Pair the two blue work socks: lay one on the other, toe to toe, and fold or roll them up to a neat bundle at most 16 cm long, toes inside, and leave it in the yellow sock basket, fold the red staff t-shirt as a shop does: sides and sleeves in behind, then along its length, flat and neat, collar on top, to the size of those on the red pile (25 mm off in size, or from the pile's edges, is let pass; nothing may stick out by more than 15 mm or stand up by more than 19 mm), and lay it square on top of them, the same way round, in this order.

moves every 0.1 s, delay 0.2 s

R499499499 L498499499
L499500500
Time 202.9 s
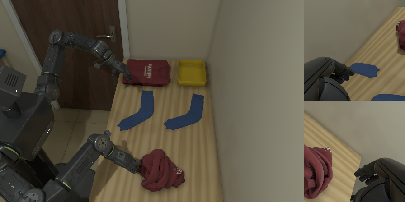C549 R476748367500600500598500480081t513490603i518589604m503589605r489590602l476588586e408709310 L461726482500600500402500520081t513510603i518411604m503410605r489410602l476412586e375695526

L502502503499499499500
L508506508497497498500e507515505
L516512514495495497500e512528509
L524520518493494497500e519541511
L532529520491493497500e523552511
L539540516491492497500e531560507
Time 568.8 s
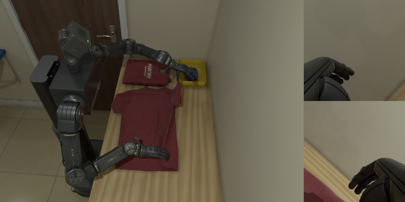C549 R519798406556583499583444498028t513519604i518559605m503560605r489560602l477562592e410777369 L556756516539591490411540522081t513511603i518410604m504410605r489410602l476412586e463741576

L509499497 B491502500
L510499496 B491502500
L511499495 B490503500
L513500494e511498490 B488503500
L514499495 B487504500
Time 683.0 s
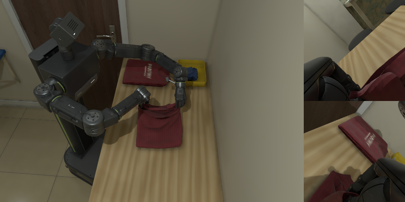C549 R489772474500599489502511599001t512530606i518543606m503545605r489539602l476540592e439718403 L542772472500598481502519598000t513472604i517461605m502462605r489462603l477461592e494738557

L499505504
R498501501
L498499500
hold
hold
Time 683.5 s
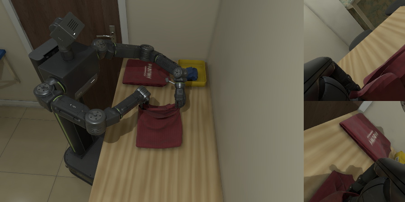C549 R489775476500599488502512599001t512530606i518543606m503545605r489539602l476540592e440719405 L542775474499598479502521598000t513472604i517461605m502462605r489462603l477461592e493740559

hold
R499505505498500500500 L498505505499500499500
R499512510497500500500 L498512510497500499500
R499520516496500500500e509506518 L498520517496500500500
R499525520496500500500e510506521 L499525521495500500500
R498527522495500499500 L499528523495500500500
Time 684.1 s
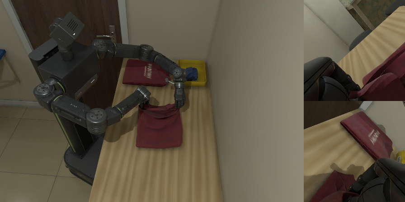C549 R489779479499599485502515599001t512530606i518543606m503545605r489539602l476540592e442720408 L542779478500597476502524597000t513472604i517461605m502462605r489462603l477461592e491742561

R498529522495500499500e510514525 L498529523494500500500
R498527521495500499500e508523525 L498528522495500500500
R498526519496500500500e506528524 L498526521495500500500
R498524517496500500500e502528520 L498524518495500500500
R499522515496500499500e501526519 L498522516496500500500
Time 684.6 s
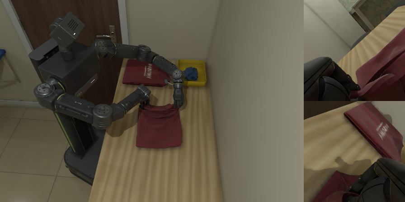C549 R489790487499598478501522598001t512530606i518543606m503545605r489539602l476540592e445726418 L542790487500595469502531595000t513472604i517461605m502462605r489462603l477461592e486747567

R499521514496500499500e500527520 L499521515496499500500
R499520514497500499500e499527520 L498521514496500500500
R498520513497500500500e498525520 L498520513496500500500
R498519511497500500500e497523519 L498519512496500500500
R498518510497500499500e497521518 L498518510497500500500
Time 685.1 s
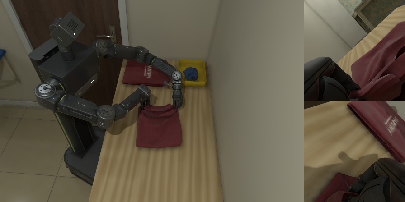C549 R489800493499596473502527596001t512530606i518543606m503545605r489539602l476540592e445738426 L541800493499593462502538593000t513472604i517461605m502462605r489462603l477461592e483752568

R498516509497500499500e497517516 L499516510497500500500
R499514509e498514516 L498514509
R499511507498500500500e498511514 L498512508498500500500
R498507505
hold
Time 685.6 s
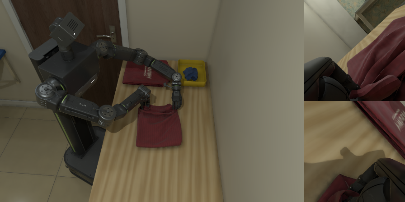C549 R489807498499595470502530595001t512530606i518543606m503544605r489539602l476540592e444745433 L541807497499591458502542591000t513472604i517461605m502462606r489462603l477461592e481756567

hold
R499500500500500499500
hold
hold
hold
hold
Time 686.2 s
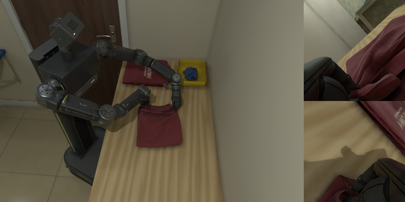C549 R489808498500595469502531595001t512530606i518543606m503544605r489539602l476540592e444746434 L541808498499591458502542591000t513472604i517461605m502461606r489462603l477461592e481756567

R498500502t504532485 L499500502l500499500
R498501505t503524490i499489495m500496498r500503500l500503500 L500501505t502480493i499508496m502503497r500496500l499496500
R498502508t501508496i500501499m500503499r500508500l499509501 L500502507t500493498i500496500m501493499r499490501l498488501
R499502509t500496499i500512501m500508500r500513500l500512500 L500502507t500502501i500486502m500488500r500489500l499486500
Rt500494499i500510499m500509500r500509500l500514500 Lt499504500i500486500m500487499r500488499
Rt500493499i500509498m500507500r501508500l501508499 Lt499506501i500488500m501489500r501492499
Rt500496500i500503499m500503500 Lt500503500i500496499m501495500l501497500
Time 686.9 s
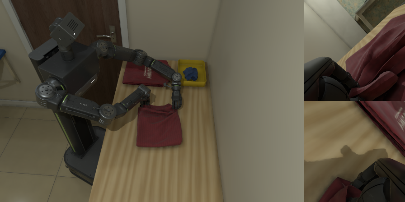C549 R489809501500595469502531595011t512528605i518551606m503551605r489550602l476551592e444746436 L542809500499591458502542591010t513472604i518450606m503450605r489450603l476447592e481756567

Rt500499500 Lm500499500
Rt501503500i500502501r500499500l500499500 Li500501500m500502500
Rt501513497i500497499m500497499r500497500l500497500
Rt502520493i500492497m500495498 Lt500497500m501500500r500503500l500502500
R498499501t502516494i500493498m500496499r500499500l500499500 L498499501t500498500i500499500m500499500r500502500
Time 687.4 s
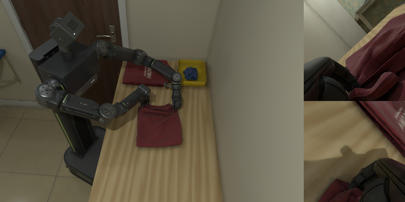C549 R489809501500595469502531595014t513528604i518555605m503554605r490552602l477554592e444746436 L542809500499591458502542591016t513475604i518446605m503446605r490445602l477445592e481756567

R499499504501500500500t500498500i500502500m500504500r499505500l500505501 L499499503501500500500t500503500i500495500m500495500r500497500l500496500
R499499507502500500500t499482503i500511501m500511501r500512500l500511501 L499499506502500500500t500511500i500491500m499491500r500489500l500489500
R499499510503500500500t499476504i500514502m500513501r500513500l500511500 L499499509503500500500t500513500i500490500m500490500l500489500
R499499512503500500500t499480502i500511501r500510500l500509499 L499499511503500499500r500491500l500491500
R499499513503500500500t500489501l500506499 L499499512504500499500
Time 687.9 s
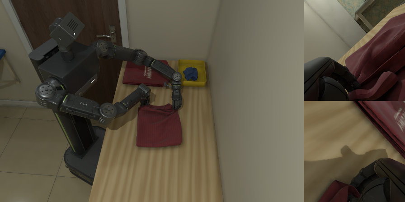C549 R489809503499596470502530595017t513528603i518557604m503559605r489559602l477560593e444746438 L542809501499591459502541591027t513480604i518440605m503440605r490440602l477439592e481756568

R499499513504500500500t500496500 L500498512504500500500
R500499513504500499500 L500498512505500500500
R500499511504500499500 L500498511505500500500
R499499508504500499500 L499499511505500500500
R498498505505500500500 L499497510505500500500
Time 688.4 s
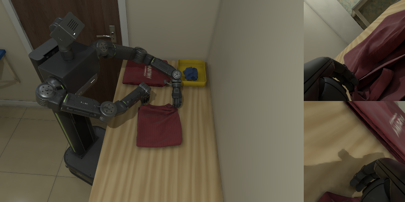C549 R489809509499597475502525597040t512513604i518565605m503565605r489566602l476568592e444748442 L542809507499593465502535593039t513487604i518435605m504435605r490434602l477432592e480754571

R498495503505500500500 L498494509505500500500
R498490501505500500500 L498490508506500499500
R498483500506500500500 L498485508507500499500e503485509
R498478500506500499500 L498480507507500500500
R498475500506500499500 L497477507507500500500
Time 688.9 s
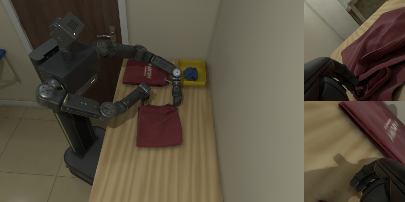C549 R489807511500598482502518598040t512513604i518566605m503565605r489566602l476568592e443748440 L542807511500596472502528596039t513487604i518435605m504435605r490434602l477432592e480750574

R498476499505500500500 L497477506506500500500
R498478499505500500500 L497478505505500500500
R498482499 L498483504504500500500
L498490502
R498495500501500500500
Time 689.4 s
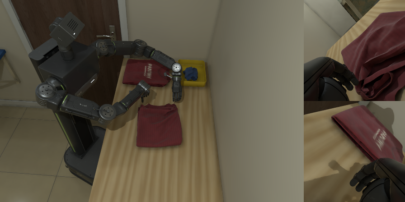C549 R489797511500599490502510599040t512513604i518566605m503565605r489566602l476568592e444746435 L542798514500598481502519598039t513487604i518435605m504435605r490434602l477432592e481744579

hold
hold
hold
R498499496500503500500t500498500i500502500m500502500r500502500l500502500 L498499496501500500500t500505500i500495500m500495500r500495500l500495500
R498499493501507500500 L497498492502500500500t500511500i500489500m500489500r500489500l500490499
R498499490501510500500m500502500 L496498488503500500500t500515500i500485500m500485500r500486500l500488497
